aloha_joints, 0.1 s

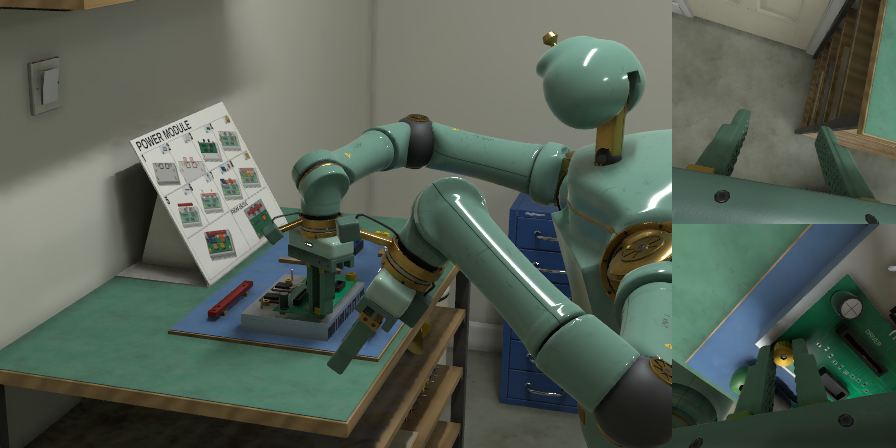R joints 117 29 -97 93 -115 106 -13, 566 -124 62, -1 1 -100, 67 -74 -1, 17. L joints 79 76 -31 126 -132 111 -4, 514 346 183, 53 -11 -84, -21 -98 0, 60. Torso joints 162. Camera 491 1568 702, 3 -96 -29, -100 -3 1
[1.373, 1.331, -0.547, 2.195, -2.306, 1.932, -0.070, 0.54, 2.037, 0.515, -1.685, 1.628, -2.012, 1.847, -0.220, 0.15, 0.162]

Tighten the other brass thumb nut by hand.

[1.376, 1.328, -0.550, 2.194, -2.310, 1.935, -0.071, 0.54, 2.000, 0.522, -1.640, 1.628, -2.061, 1.883, 0.223, 0.08, 0.162]
